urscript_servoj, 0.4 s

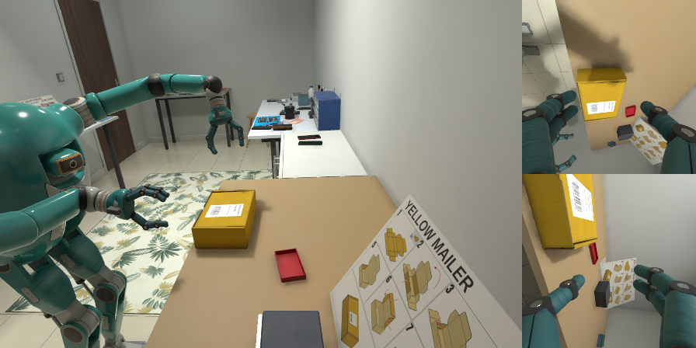R joints 71 59 -80 135 -19 -92 99, 523 -158 957, 98 0 -18, 18 0 98, 69, tips 0 -43 146, 12 43 147, -12 43 147. L joints 109 63 -86 71 119 -65 -153, 641 192 1022, 22 -40 -89, 97 5 22, 90, tips 0 54 145, 12 -53 146, -12 -52 146. Torso joints 449. Base. Camera 899 -845 1357, -12 91 -39, 99 10 -7
servoj([1.2321, 1.0363, -1.4033, 2.3507, -0.3277, -1.6011, 1.7353]) # right
rq_move(116) # right
set_thumb([0.000, -0.043, 0.146]) # right
set_index([0.012, 0.043, 0.147]) # right
set_middle([-0.012, 0.043, 0.147]) # right
servoj([1.8972, 1.1049, -1.4937, 1.2431, 2.0767, -1.1379, -2.6652]) # left
rq_move(74) # left
set_thumb([0.000, 0.054, 0.145]) # left
set_index([0.012, -0.053, 0.146]) # left
set_middle([-0.012, -0.052, 0.146]) # left
set_torso([0.449])
set_base([0.000, 0.000, 0.0000])

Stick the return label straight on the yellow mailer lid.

halt
